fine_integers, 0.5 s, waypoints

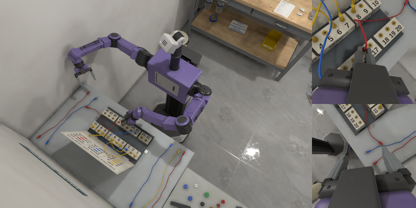R 416 -495 1085, 22 49 -84, 91 -41 0, 94. L 476 -130 946, 43 -50 -75, -76 -65 0, 11. Base. Camera 829 405 2477, -36 -25 -90, -59 81 1
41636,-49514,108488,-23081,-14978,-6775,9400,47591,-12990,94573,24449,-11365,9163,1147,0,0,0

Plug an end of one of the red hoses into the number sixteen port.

41584,-49518,108503,-23190,-14851,-6777,9400,47591,-12990,91973,24449,-11365,9160,0,2,1,2
